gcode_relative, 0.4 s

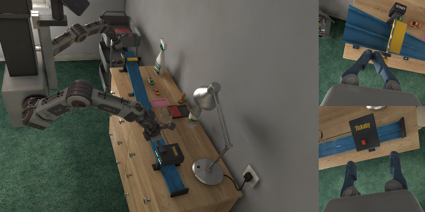R 528 -377 1041, 43 1 -90, 1 -100 0, 72. L 561 476 997, 50 0 -86, 1 -100 0, 0. Base. Camera 152 -1047 1912, 34 68 -65, 93 -32 16

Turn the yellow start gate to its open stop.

T2 G91 G1 X0.4 Y0.0 Z6.9
